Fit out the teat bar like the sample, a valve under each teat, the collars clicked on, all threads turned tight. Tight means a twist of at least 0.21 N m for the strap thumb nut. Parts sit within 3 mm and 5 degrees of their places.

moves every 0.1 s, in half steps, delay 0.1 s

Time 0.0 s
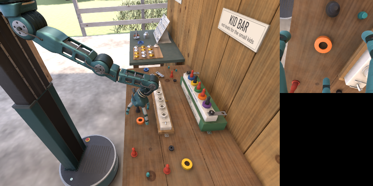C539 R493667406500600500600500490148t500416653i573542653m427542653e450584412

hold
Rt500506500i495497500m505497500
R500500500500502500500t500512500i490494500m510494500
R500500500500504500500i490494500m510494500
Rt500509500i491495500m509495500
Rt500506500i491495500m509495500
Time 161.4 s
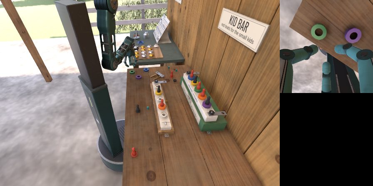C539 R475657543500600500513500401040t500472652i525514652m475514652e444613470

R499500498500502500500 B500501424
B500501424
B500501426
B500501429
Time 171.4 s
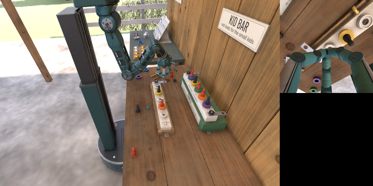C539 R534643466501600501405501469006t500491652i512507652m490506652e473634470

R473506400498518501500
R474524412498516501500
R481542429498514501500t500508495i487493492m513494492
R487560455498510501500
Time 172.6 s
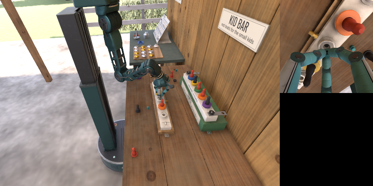C539 R527661440500600500401500484006t500490651i511507652m490506652e462636471

R502510499m513494493
R504520498m513494492
R502522499m513494492
R502518499m513494492
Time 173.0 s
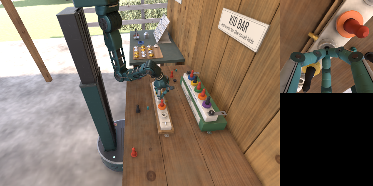C539 R527664440500600500401500484006t500490651i511507652m490506651e461636471

R500512500m513494493
R500508500m513494493
Rm513494493
Rm513494493
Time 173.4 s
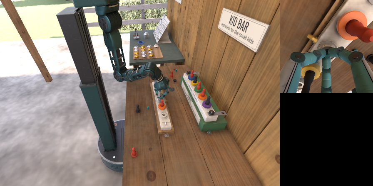C539 R527666440500600500401500484006t500490651i511507651m490506652e460636472

Rm513494493
Rm513494492
Rt500506498i490495495m510496495
Rt500502499i497498498m503498498
Rt500499500i501500500m499500500
Ri501501500m499501500
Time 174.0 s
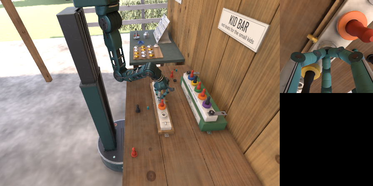C539 R527666440500600500401500484008t500490652i512507652m489506652e460636472

Rt500498500i501501500m498501500
Rt500497500i502501500m498501500
Rt500492500i505503500m494503500
Rt500485500i511506500m489506500
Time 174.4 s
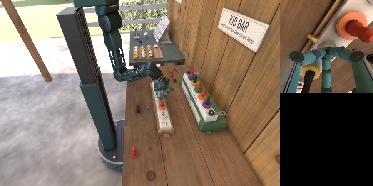C539 R527666440500600500401500484011t500488651i513508652m488507651e460636472

Rt500483501i513507501m487507501
Rt500483502i513507501m487507502
Rt500493501i511507502m489506502
Rt500502500i503502501m497502501
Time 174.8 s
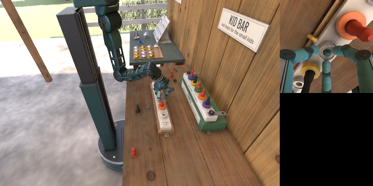C539 R527666440500600500401500485040t500471652i525514652m476514652e460636472

R500500500500498500500t500505501i496498501m503498501
Ri494497500m505497500
R500496500500502500500i495497500
R500484500t500501500
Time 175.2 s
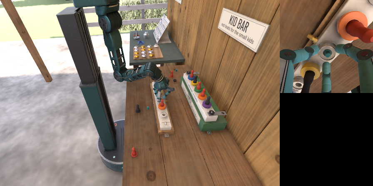C539 R527666440500600500401500484036t500475653i523513653m477513653e461636472

R501464502
R504436507
R509416518500498500500
R518416540500492500500
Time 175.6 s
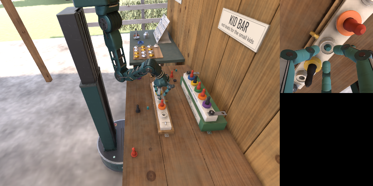C539 R528656441500600499401500485033t500475653i522512652m478513652e466635468

R529432564501488502500
R539458583503486501500
R543482597503484501500
R545494600500484500500
